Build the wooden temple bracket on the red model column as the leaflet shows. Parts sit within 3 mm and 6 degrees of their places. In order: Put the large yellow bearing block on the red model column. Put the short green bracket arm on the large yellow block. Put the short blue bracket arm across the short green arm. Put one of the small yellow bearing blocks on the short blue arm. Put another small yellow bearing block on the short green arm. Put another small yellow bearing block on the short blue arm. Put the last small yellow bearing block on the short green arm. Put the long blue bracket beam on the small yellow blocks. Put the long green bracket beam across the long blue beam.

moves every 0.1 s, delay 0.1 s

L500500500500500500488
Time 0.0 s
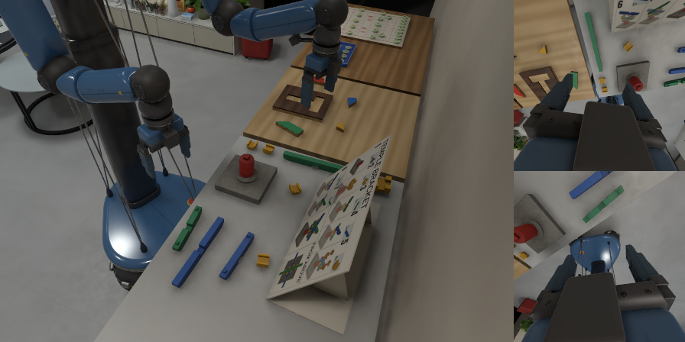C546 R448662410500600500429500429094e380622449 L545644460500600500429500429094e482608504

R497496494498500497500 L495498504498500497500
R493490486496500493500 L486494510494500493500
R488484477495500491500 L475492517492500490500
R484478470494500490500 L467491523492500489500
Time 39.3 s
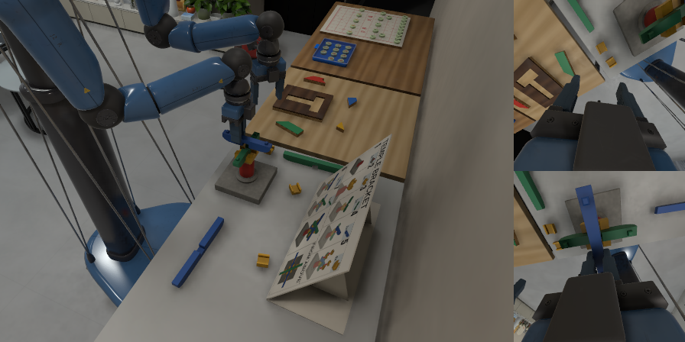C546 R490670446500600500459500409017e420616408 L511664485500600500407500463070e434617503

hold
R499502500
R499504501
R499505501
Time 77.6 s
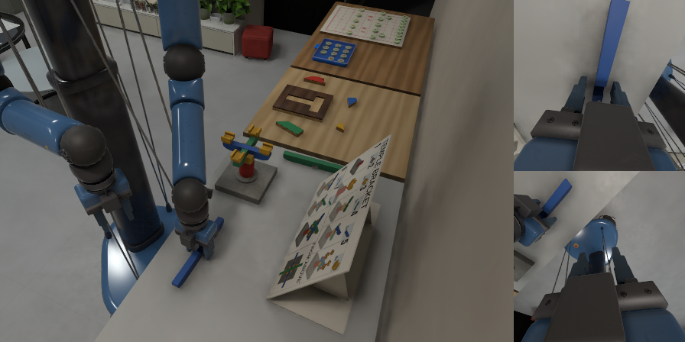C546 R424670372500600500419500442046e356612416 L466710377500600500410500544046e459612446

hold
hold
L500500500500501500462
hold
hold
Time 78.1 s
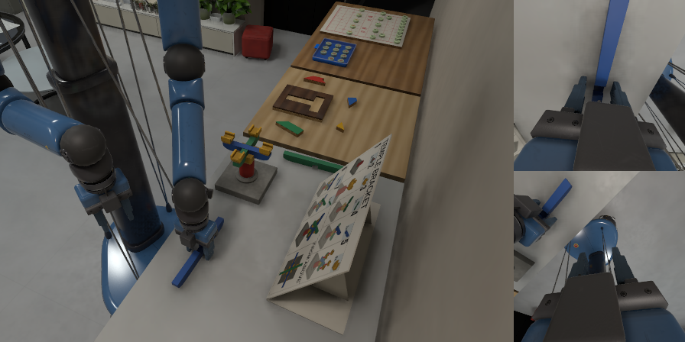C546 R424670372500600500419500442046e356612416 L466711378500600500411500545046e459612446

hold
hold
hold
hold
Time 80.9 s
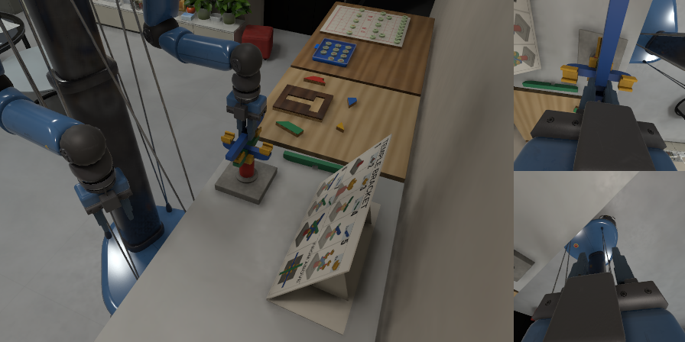C546 R423670372500600500419500442046e356612416 L496666444500600500408500540018e436614495

hold
hold
L500500500
L500502500
L500504500
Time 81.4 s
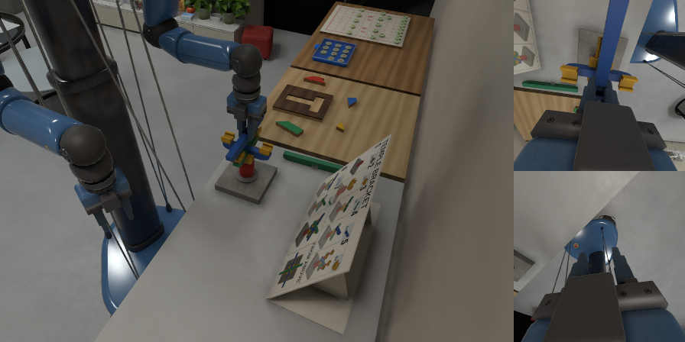C546 R423670372500600500419500442046e356612416 L496666444500600500409500540018e436614495

L500505500
L500506500
L500505500
L500505500
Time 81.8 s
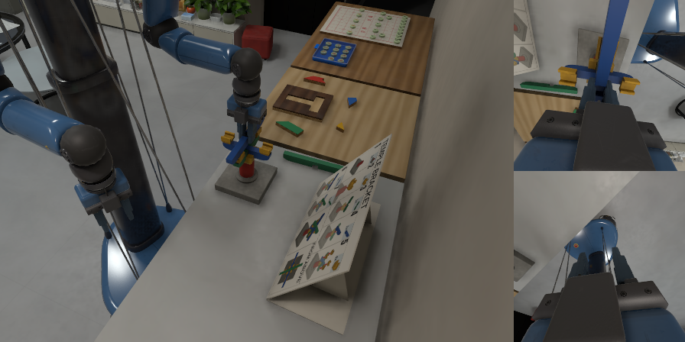C546 R424670372500600500419500442046e356612416 L496669444500600500409500540018e435614495

L500504500
hold
hold
L500500500500501500528
hold
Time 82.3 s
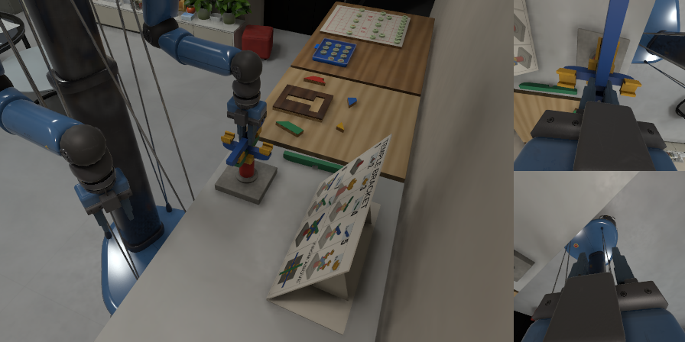C546 R423670372500600500419500442046e356612416 L496670444500600500409500541018e435614495

hold
hold
hold
hold
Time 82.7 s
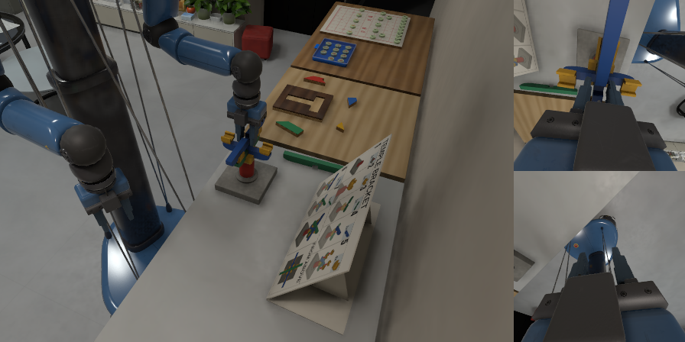C546 R423670372500600500419500442046e356612416 L496670444500600500409500541037e435614495

hold
hold
L499494500
L499482500
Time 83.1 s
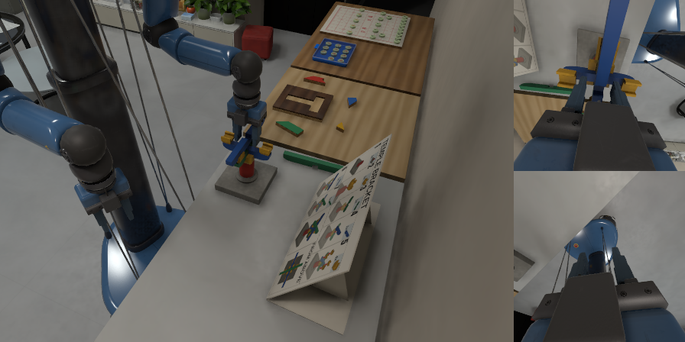C546 R424670372500600500419500442046e356612416 L496670444500600500409500541046e435614495

L504477502500496500500
L512480506500489500500
L520485508500484500500
L525488509500483500500
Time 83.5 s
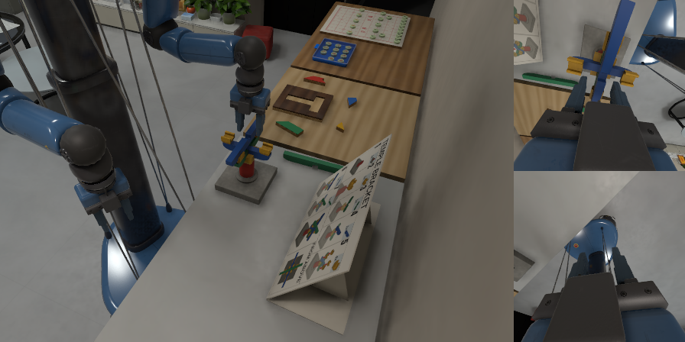C546 R423670372500600500419500442046e356612416 L499661445500600500405500531046e436614493

L527492509500483500500
L529497510500482500500
L529502510500482500500
L528508509501483500500
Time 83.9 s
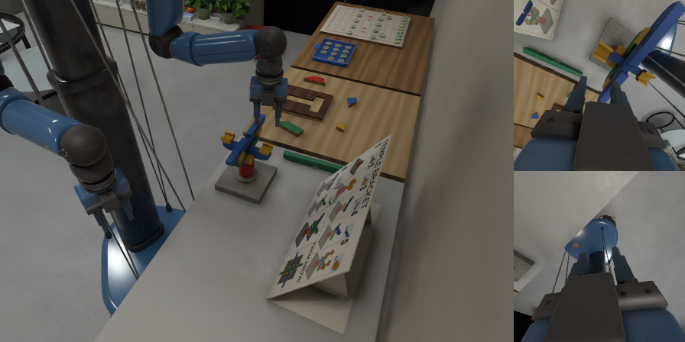C546 R424670372500600500419500442046e356612416 L512658450500600499400500504046e441616486

L526513508501483500500
L524517507500483499500
L523519507500483499500
L522521507500483500500
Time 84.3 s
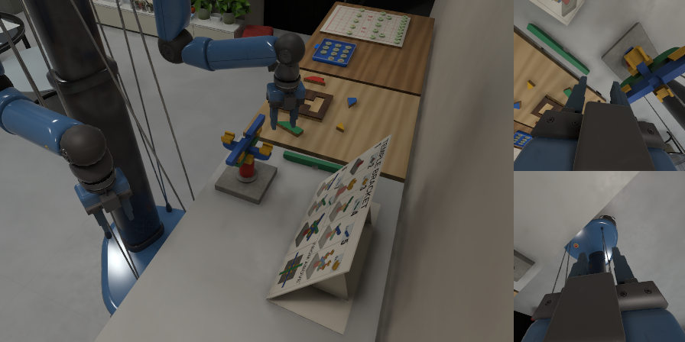C546 R424670372500600500419500442046e356612416 L523665454500600500403500477046e448617481

L520523507500482500500
L519524506500482499500
L518524506500483499500
L517525507500483500500
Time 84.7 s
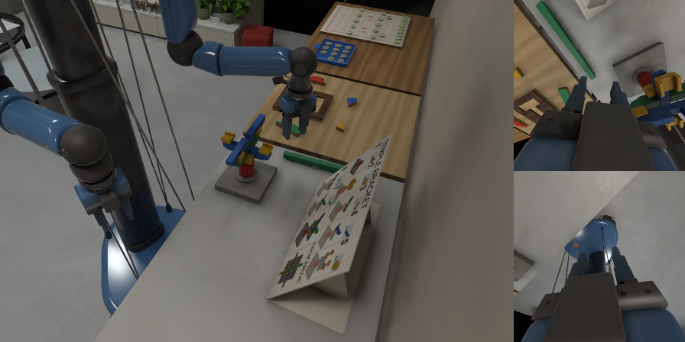C546 R424670372500600500419500442046e356612416 L532676457500600500412500452046e454618479

L517525507500483500500
L515526506500483500500
L514526506500483500500
L514525506500483499500
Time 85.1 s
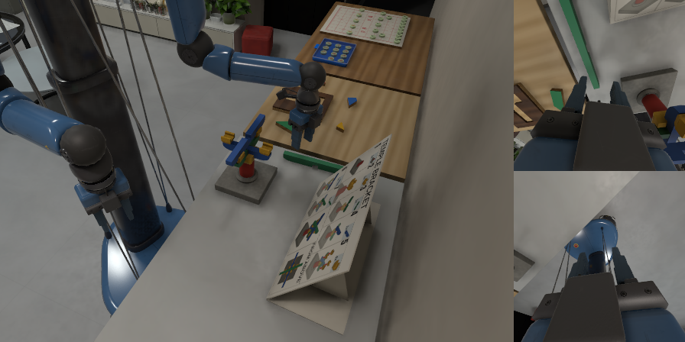C546 R424670372500600500419500442046e356612416 L539687460499600499428499430046e461617477

L513523506501483499500
L510520506501483500500
L508516505500483500500
L506513504500483500500
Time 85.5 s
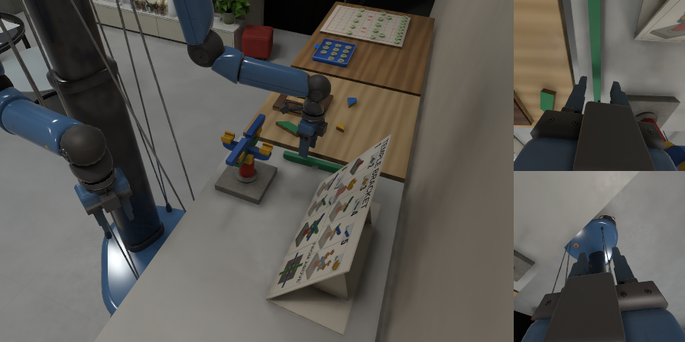C546 R424670372500600500419500442046e356612416 L544698463500600500449500414046e468617476

L504508502500486499500
L502503501500493499500
hold
hold
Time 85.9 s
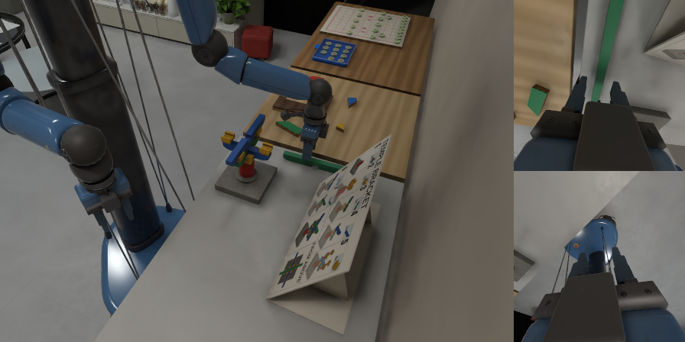C546 R424670372500600500419500442046e356612416 L546701464500600500464500407046e471616476

L499511500
L499522499
L500521499
L501513500
